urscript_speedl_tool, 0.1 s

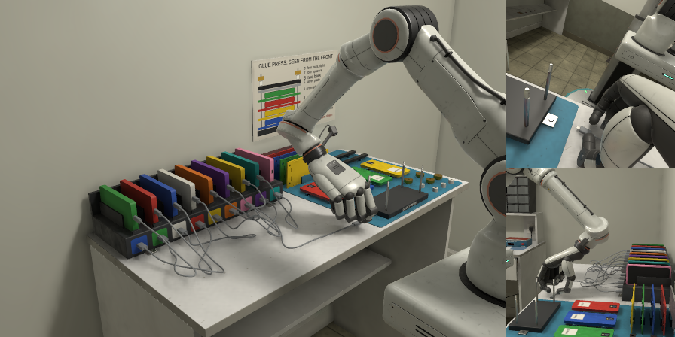R 258 558 1139, 21 97 9, 60 -6 -80, 7, tips 24 46 155, 25 88 157, 9 62 105, -14 57 94, -30 56 84. Base. Camera 572, -1 34 94, 100 2 0

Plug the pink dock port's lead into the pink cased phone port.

speedl(in_tool([-0.004, 0.000, 0.031, 0.02, -0.07, 0.06]), a=5)
rq_move(241)
set_thumb([0.000, 0.000, 0.000])
set_index([0.000, 0.000, 0.000])
set_middle([0.000, 0.000, 0.000])
set_ring([0.000, 0.000, 0.000])
set_little([0.000, 0.000, 0.000])
set_base([0.000, 0.000, 0.00])
